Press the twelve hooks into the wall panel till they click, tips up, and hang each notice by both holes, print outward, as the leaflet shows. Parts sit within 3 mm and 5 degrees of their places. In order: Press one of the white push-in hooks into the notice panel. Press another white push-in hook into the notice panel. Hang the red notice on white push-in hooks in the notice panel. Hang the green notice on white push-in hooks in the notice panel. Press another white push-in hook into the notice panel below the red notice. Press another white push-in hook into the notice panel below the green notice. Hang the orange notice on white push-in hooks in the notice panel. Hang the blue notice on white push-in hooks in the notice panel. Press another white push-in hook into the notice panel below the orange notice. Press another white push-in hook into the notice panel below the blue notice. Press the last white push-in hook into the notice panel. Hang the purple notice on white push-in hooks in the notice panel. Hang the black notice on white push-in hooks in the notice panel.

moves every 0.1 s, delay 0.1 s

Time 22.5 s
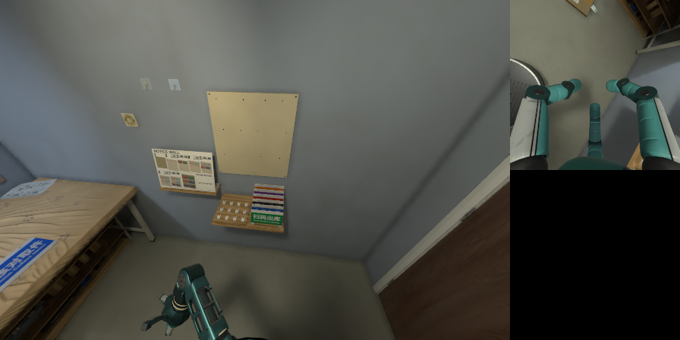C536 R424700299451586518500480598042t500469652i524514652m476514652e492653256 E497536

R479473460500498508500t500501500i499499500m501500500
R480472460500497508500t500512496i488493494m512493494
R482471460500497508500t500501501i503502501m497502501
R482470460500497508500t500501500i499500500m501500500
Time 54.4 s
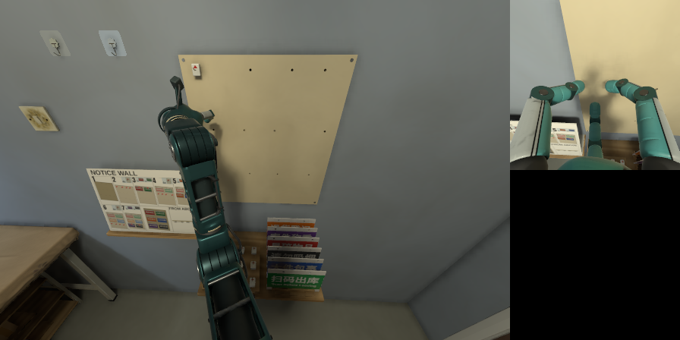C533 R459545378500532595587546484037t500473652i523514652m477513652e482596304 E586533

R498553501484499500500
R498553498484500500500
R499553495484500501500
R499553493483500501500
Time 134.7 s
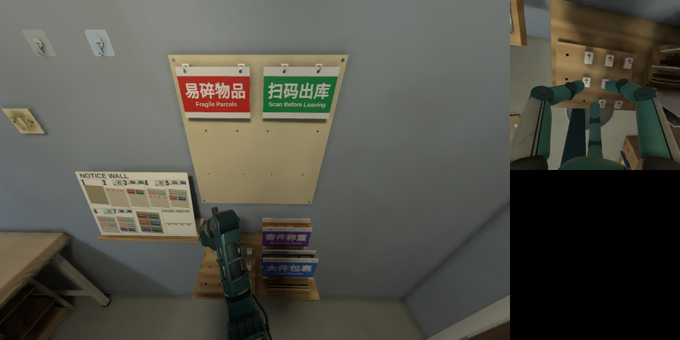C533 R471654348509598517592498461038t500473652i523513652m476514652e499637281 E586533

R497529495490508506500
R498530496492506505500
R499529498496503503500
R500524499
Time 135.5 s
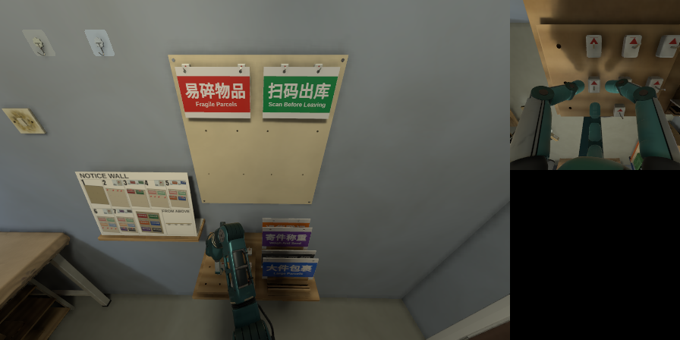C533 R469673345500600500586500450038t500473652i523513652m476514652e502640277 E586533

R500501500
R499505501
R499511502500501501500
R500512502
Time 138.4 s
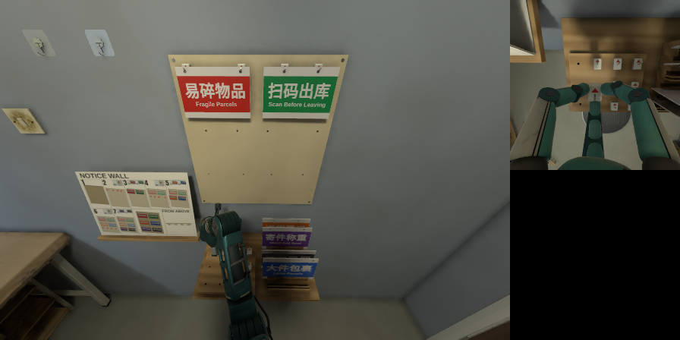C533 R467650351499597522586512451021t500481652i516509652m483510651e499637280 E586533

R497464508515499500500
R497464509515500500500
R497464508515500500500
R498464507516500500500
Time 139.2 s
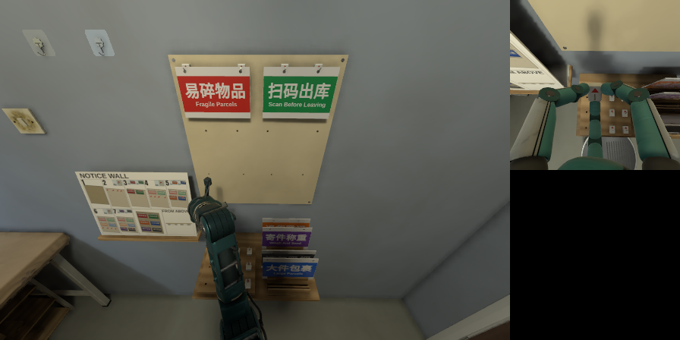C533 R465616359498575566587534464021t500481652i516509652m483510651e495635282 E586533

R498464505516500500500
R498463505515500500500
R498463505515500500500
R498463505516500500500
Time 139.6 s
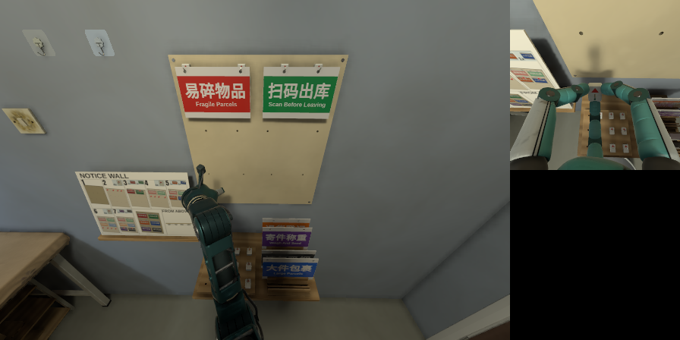C533 R463599362498558582587542473021t500481652i516509652m483510651e492633283 E586533

R498464504516500499500
R498463503515500500500
R498463503515500500500
R498463504516501500500
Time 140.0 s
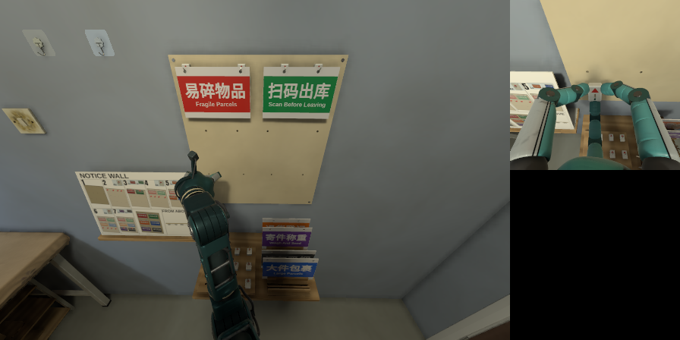C533 R463582364498537593587547483021t500481652i516509652m483510651e490630285 E586533

R498463504516501500500
R498463504515501500500
R498463505515500500500
R498464506515500500500
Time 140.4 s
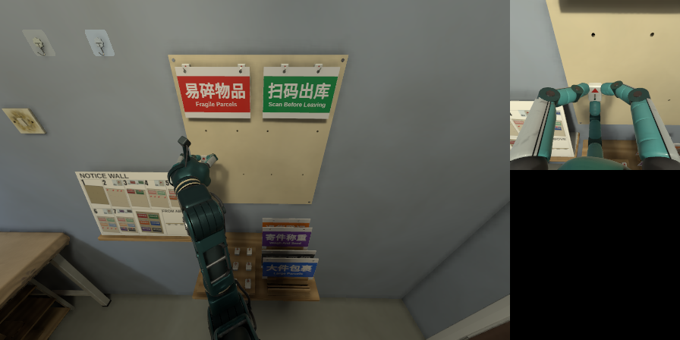C533 R462565366499515599586550493021t500481652i516509652m483510651e488628287 E586533

R499468509513501500500
R499474511511501500500t500522488i474484482m525485484
R500485512i474484482m525485484
R500495512502500500500i474484482m525485484
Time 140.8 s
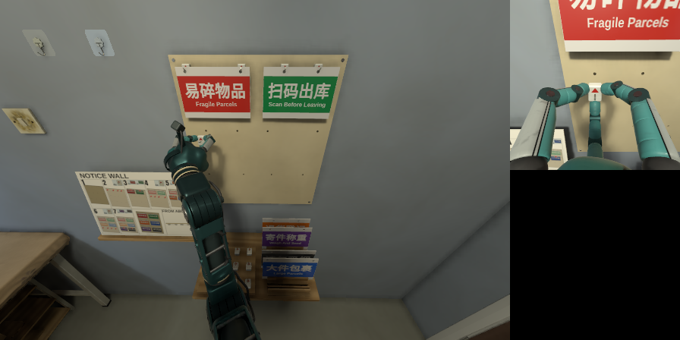C533 R461552370500497600586550501021t500481652i516509652m483510651e487624290 E586533

R501500507i474483482m525485484
R501501502i474483482m525485484
Ri474483482m525485484
Ri474483482m525485484
R500500501i474483482m525485484
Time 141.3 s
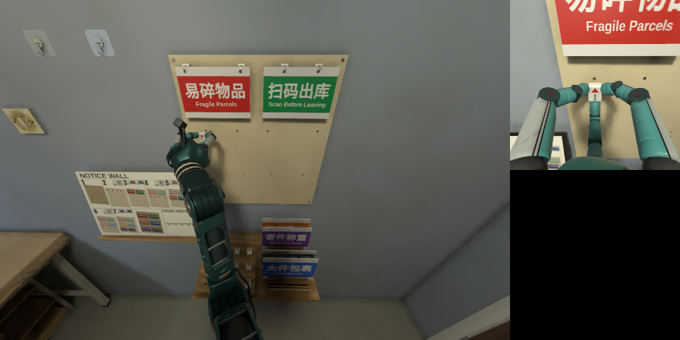C533 R461551373500496600586550502021t500481652i516509652m483510651e488623291 E586533

R499498507500500499500i474483482m525485484
R499496512i474483482m525485484
R499497513499500499500i474483482m525485484
R500499511i474483482m525485484
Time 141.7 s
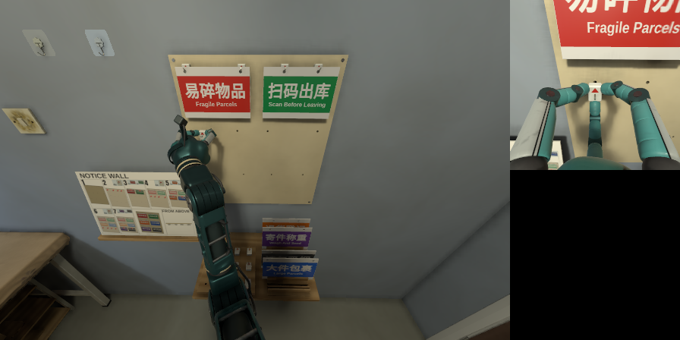C533 R461550377500497600587549501021t500481652i516509652m483510651e488621293 E586533

R500500508i474483482m525485484
R500500506i474483482m525485484
R500500506i474483482m525485484
R500500506i474483482m525485484
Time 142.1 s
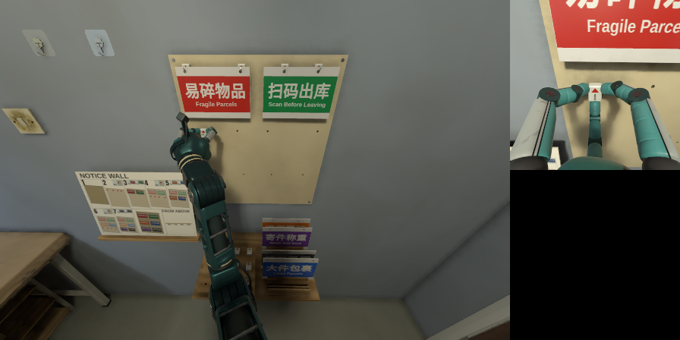C533 R461550380500497600587549501021t500481652i516509652m483510651e488619294 E586533

R500500504t500523487i472482480m527484483
Rt500522488i474483482m525485484
R500500500i474483482m525485484
Ri474483482m525485484
Ri474483482m525485484
R500500503i474483482m525485484
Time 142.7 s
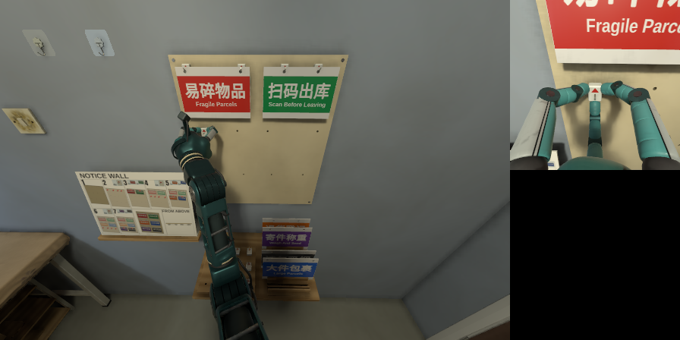C533 R461550382500497600587549501021t500481652i516509652m483510651e488618295 E586533

R500499506i474483481m525485484
R500499508i474483481m525485484
R500500510t500523487i473482480m527484483
R500500513t500526484i470480476m530482479
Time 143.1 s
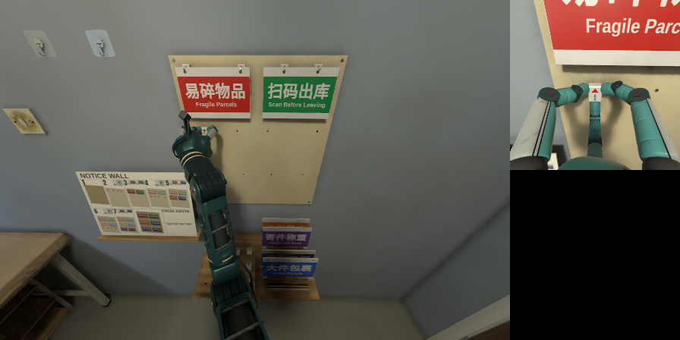C533 R461550384500497600587549501021t500482652i516509651m483510651e488618296 E586533

R500500516t500529482i467479473m533480475
R500500515t500529482i465480471m536479471
R500500514
R500500508
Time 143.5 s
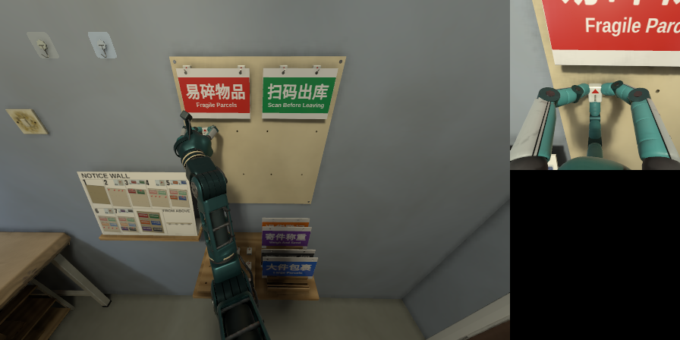C533 R461550386500497600587549501020t500482651i516509651m484509651e489617298 E586533

R500500502
R500500497
R500499494
R500499494t500527484i467481475m533481475
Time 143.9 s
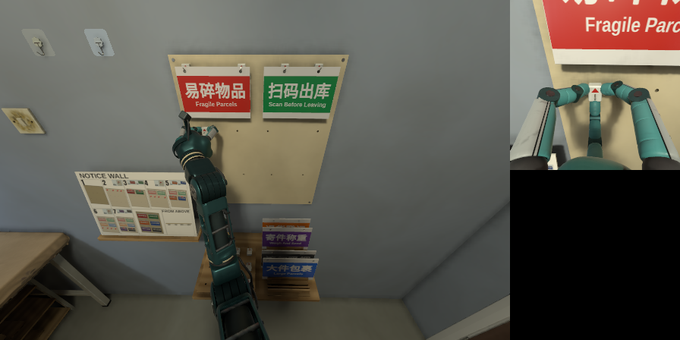C533 R461550383500497600587549501020t500482651i516509651m484509651e489618295 E586533

Rt500528483i466480474m533481474
Rt500529481i465479471m535480472
hold
Rt500523487i472483480m528484481
Rt500508497i489494495m510494495
Rt500499500i500500501m499500500
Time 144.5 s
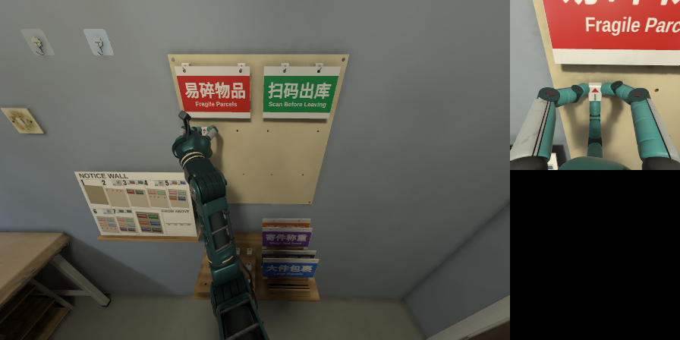C533 R461550382500497600587549501021t500482651i516509651m484509651e489618295 E586533

Rt500499500i501500500
Rt500499499i501501499m499501499
Rt500499499i501501499m499501499
Rt500496500i504502500m496502500
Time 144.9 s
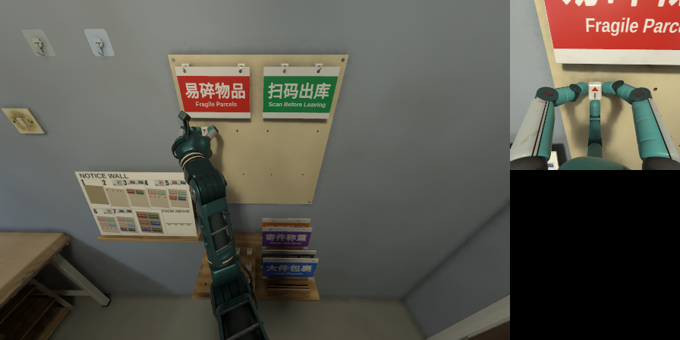C533 R461550382500497600587549501026t500479652i519511652m481511652e489618295 E586533

Rt500495500i505503500m495503500
Rt500496501m496502501
hold
R500500497t500499501
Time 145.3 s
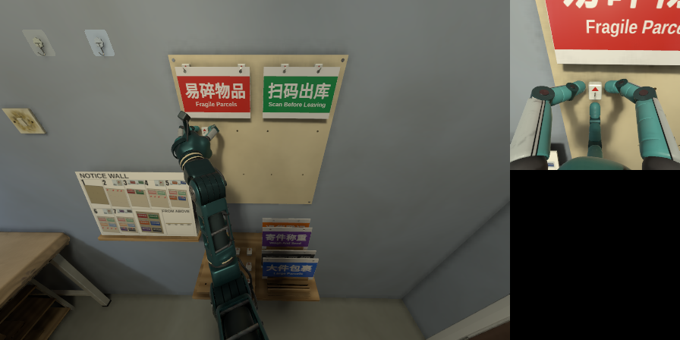C533 R461550382500497600587549501036t500474652i523513652m477513652e488618295 E586533

R499500485t500499500
R499503473i500500501
R500517472494500500500
R501533478488499500500
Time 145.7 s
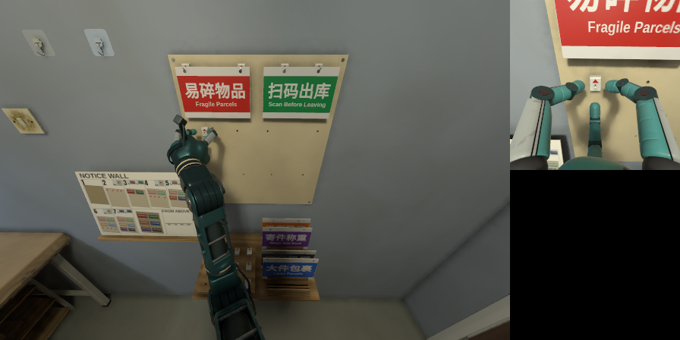C533 R461552374500498600587549501038t500473652i524514652m476514652e488621293 E586533

R502543487484499500500
R503548494482500500500
R502549497481500500500
R501549498481499500500
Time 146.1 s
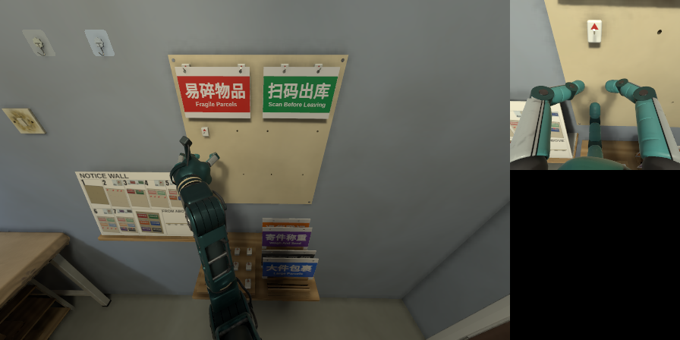C533 R462572369499522597587548490038t500473652i524514653m476514652e488627287 E586533

R502548498481499500500
R502548497481500500500
R502549497482500500500
R501549497482500500500
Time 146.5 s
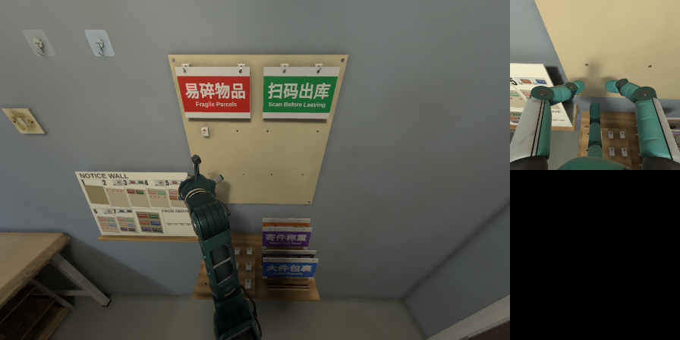C533 R462594367498549587587543478038t500473652i524514653m476514652e491631285 E586533

R501548496481500499500
R502547495481500499500
R503547494482500500500
R503547493482500500500
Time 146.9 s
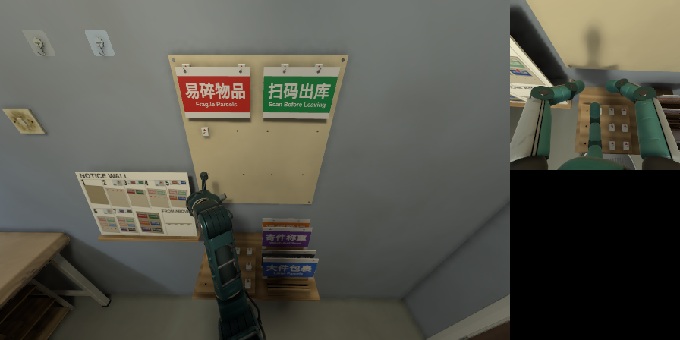C533 R463613365499568573588535468038t500473652i524514653m476514652e494634283 E586533

R502546492481500500500
R502545492481501500500
R503546492482501500500
R503545493482500500500
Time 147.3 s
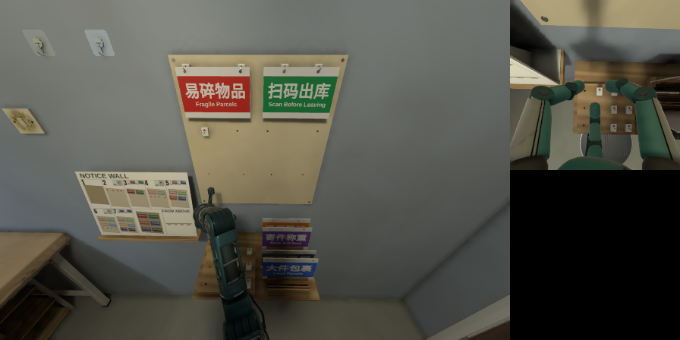C533 R464637361500588548588523458038t500473652i524514653m476514652e496636281 E586533

R503543493482500500500
R505540495482501500500
R506538497482501500500
R505534501482501501500
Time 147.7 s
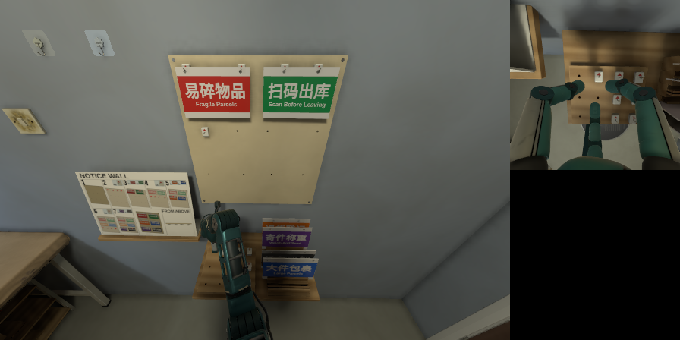C533 R466656358501598522587510452038t500473652i524514653m476514652e498636282 E586533

R506528509485501501500
R506524514488501501500
R504523509493501501500
R501521502
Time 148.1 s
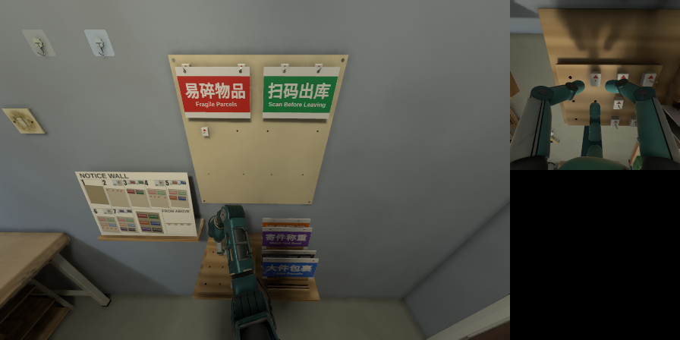C533 R468669361500600500586500450038t500473652i524514653m476514652e500629289 E586533

R500513499
hold
R500500500
hold
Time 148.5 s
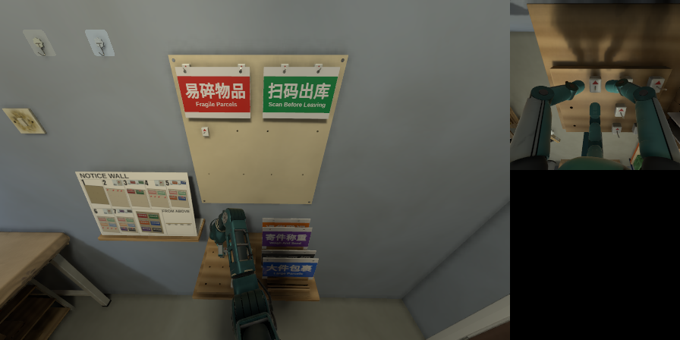C533 R468673361500600500586500450038t500473652i524514653m476514652e500630290 E586533

R500501500
R501506501500500499500
R501512502
R500512502
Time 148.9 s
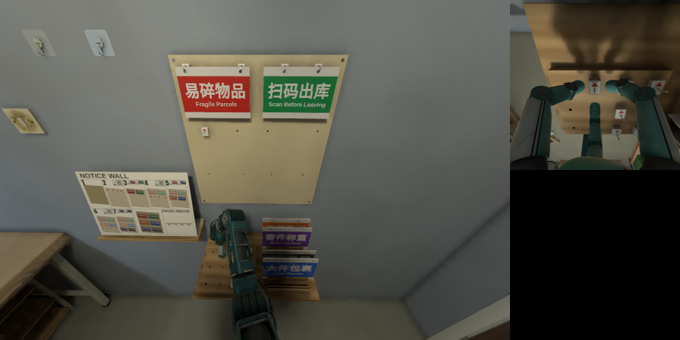C533 R469675361500600500586500450038t500473652i524514653m476514652e500630290 E586533

R500509500
R500506500
R500503500
hold
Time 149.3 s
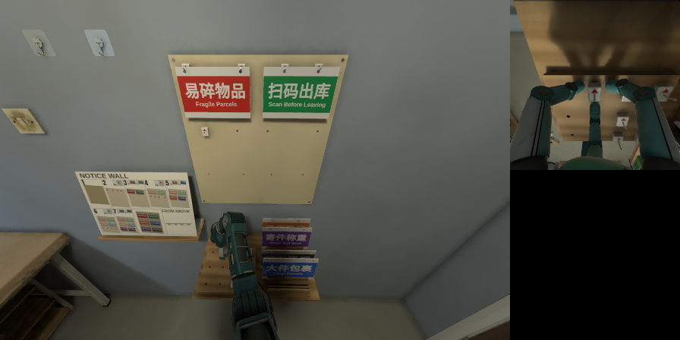C533 R469679361500600500586500450038t500473652i524514653m476514652e500630289 E586533

hold
Rt500505500i495497500m504498500
hold
Rt500505500i495497499m504498500
Rt500505500i495497499m504498500
Rt500505500i495497500m504498500
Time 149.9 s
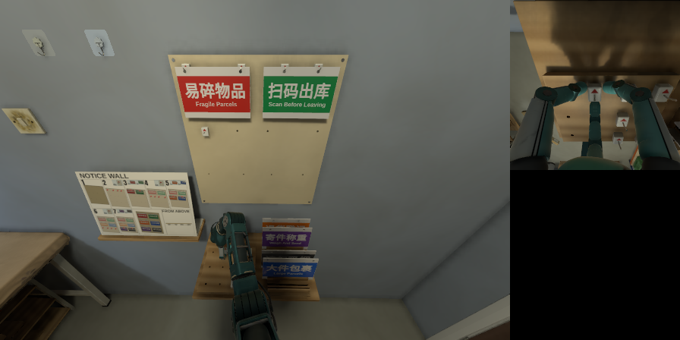C533 R469679362500600500586500450029t500478652i519511653m480512652e500630289 E586533

Rt500501500i499500500m501499500
Rt500512494i485491491m515491491
Rt500523487i471483479m529483480
Rt500531480i463479469m537479470
Rm535480472
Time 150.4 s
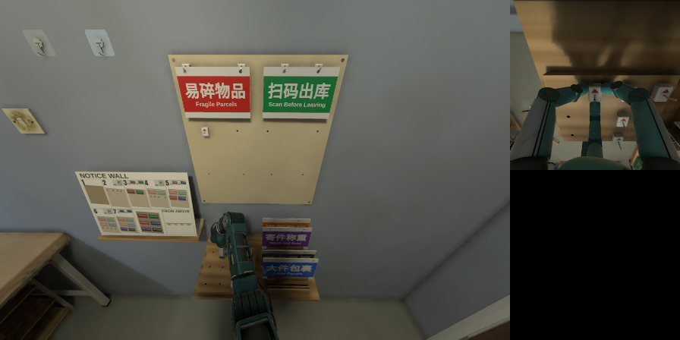C533 R469679362500600500586500450022t500481652i516509652m483510651e500630289 E586533

R500496500i465480471m534480474
R500489501t500529482
R500480500501500500500
R500471500502500500500
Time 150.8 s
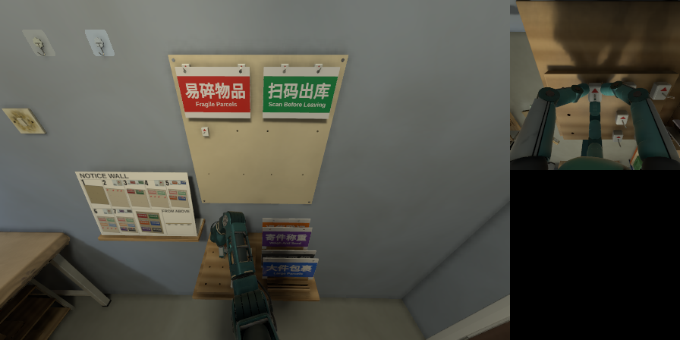C533 R469677361500600500586500450020t500482651i516509651m484509651e500630290 E586533

R501469498505499500500
R502472496510499500500
R504474497513499500500
R505471501514499499500
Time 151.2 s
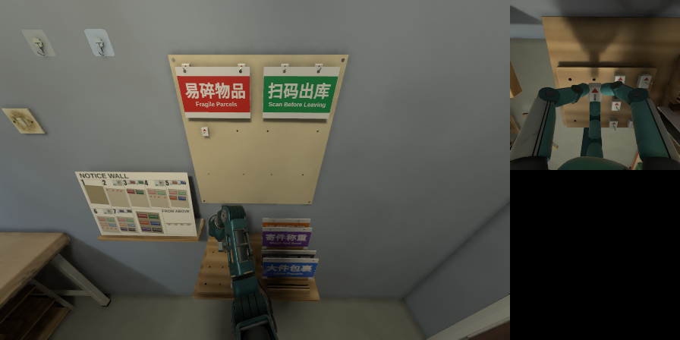C533 R469664361500600509587505451020t500482651i516509651m484509651e500632287 E586533

R506468505514500499500
R505466508514500500500
R506465509515499500500
R507463510515499500500
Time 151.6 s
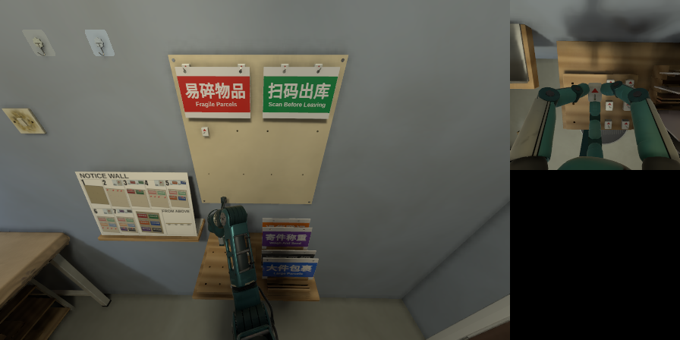C533 R471650364500595531587515453020t500482651i516509651m484509651e501635284 E586533

R507462510515500500500
R506461510516500500500
R507462509516500500500
R507462509515500500500
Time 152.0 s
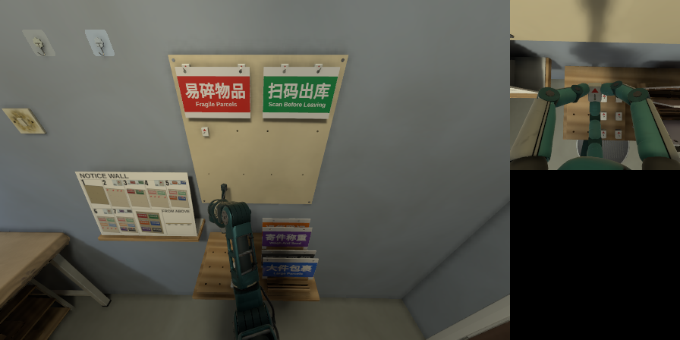C533 R474633369499585552587526459020t500482651i516509651m484509651e502634285 E586533

R507461509515500500500
R507460508515500500500
R507459507516500500500i465479471m533481475
R507460505516501500500
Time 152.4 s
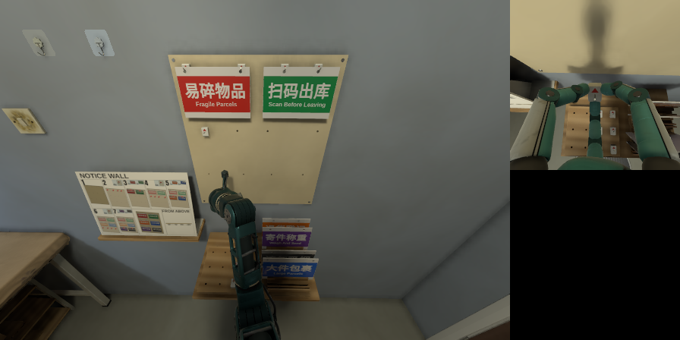C533 R477616373499571570587535466020t500482651i516509651m484509651e503633287 E586533

R507461503515501500500
R507460501515500500500
R507460499516500500500i465479470
R506460497516500500500
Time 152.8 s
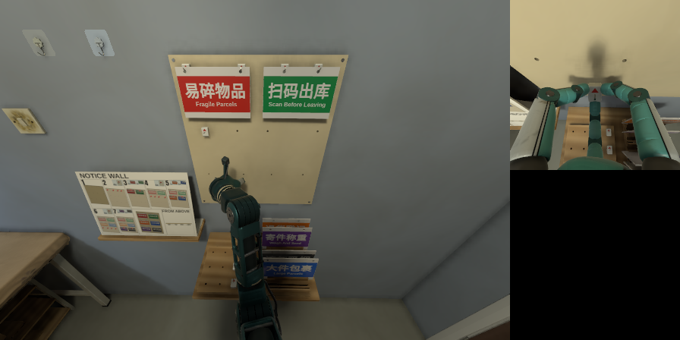C533 R480598375499553585587542475020t500482651i516509651m484509651e503631288 E586533

R506460495515500500500
R506460493515501500500
R506461492515501500500
R506461492515500500500i465478470
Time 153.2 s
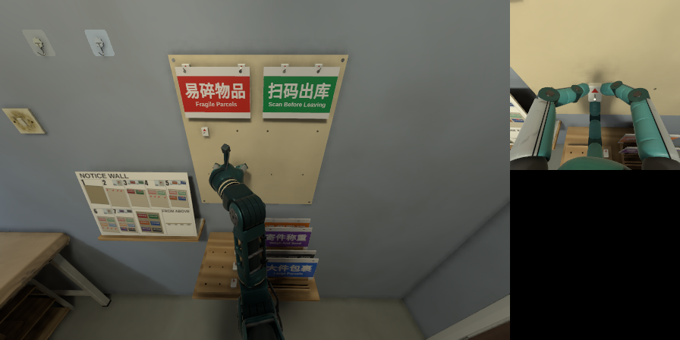C533 R483582374499534594587547484020t500482651i516509651m484509651e504630290 E586533

R506460493516500500500i465478470
R506461493516501500500i465478470
R506464495514501500500i465478470
R505468499512501500500i465478470
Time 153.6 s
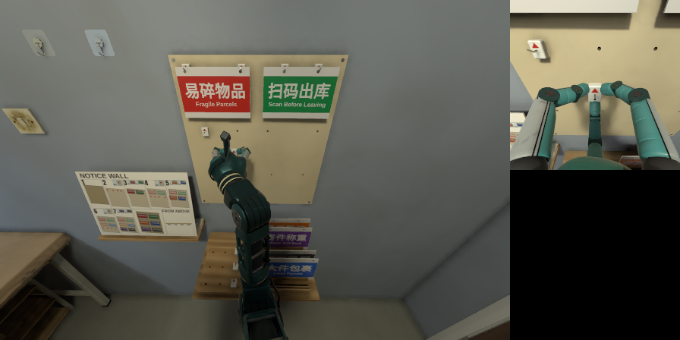C533 R486561370500509600587550495020t500482651i516509651m484509651e504628292 E586533

R504478505509500500500i465478470
R502491510i465478470
R501498509i465478470m533482475
R500500504i465478470
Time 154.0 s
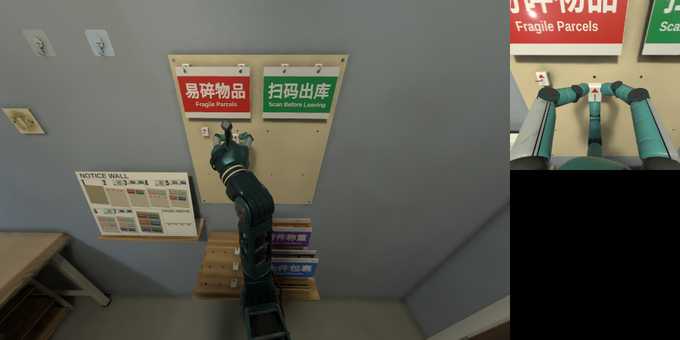C533 R487551372501496600587550501020t500482651i516509651m484509651e506625295 E586533

R500500501i465478470
Ri465478470
Ri465478470
R500499504t501529481i465478470
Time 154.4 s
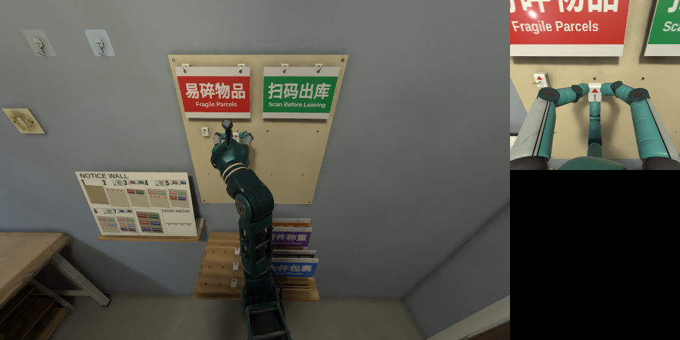C533 R487551373501496600587550502020t500482651i516509651m484509651e506625295 E586533

R499498510i465478470
R499497514i465478470
R500499513i465478470m533482476
R501499510i465478470m533482476
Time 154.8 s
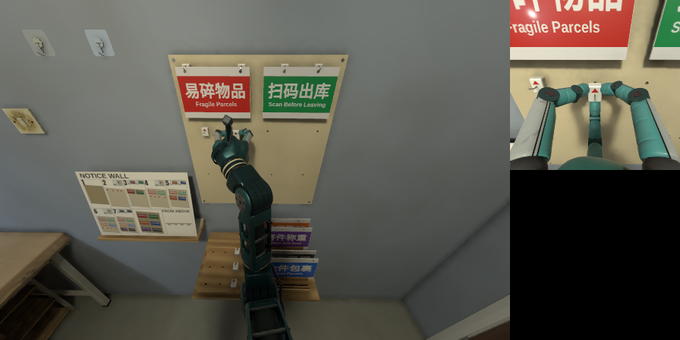C533 R487550378501496600587550501020t500482651i516509651m484509651e506623296 E586533

R500500507i465478470m533482476
R500500506i465478470
R500500506i465478470
R500500504i465478470m533482476
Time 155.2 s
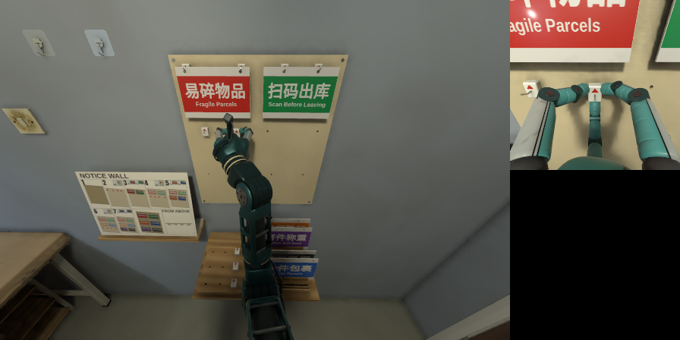C533 R487550381501496600587550501020t500482651i516509651m484509651e506622297 E586533

R500500502t501529482i465477470m533482476
Rt501529482i465477470m533482476
Ri465477470m533482476
Ri466477470m533482476
R500500501i466477470m533482476
R500499504i466477470m533482476
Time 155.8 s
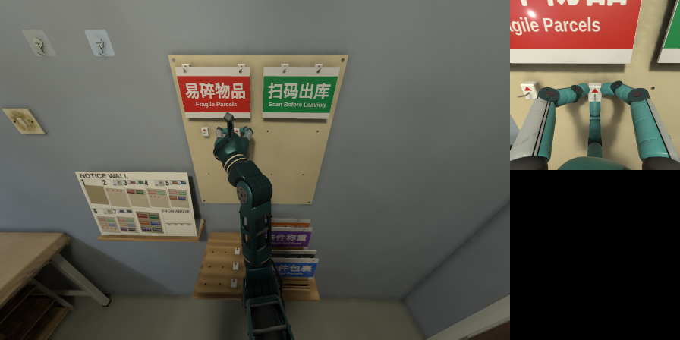C533 R487550382501496600587550501020t500482651i516509651m484509651e506622297 E586533

R500499507i466477470m533482476
R500499510i466477470m533482476
R500500512t501529482i466477470m533482476
R500500515i466477470m533482476
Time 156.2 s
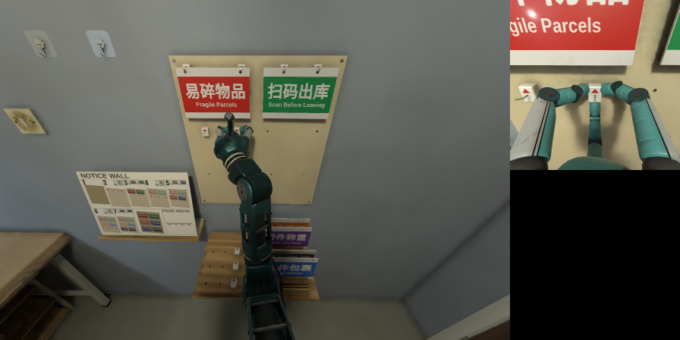C533 R487550385500496600587550502020t500482651i516509651m484509651e506621299 E586533

R500500516t500528482i465480471m534480473
R499503506499500500500
hold
hold
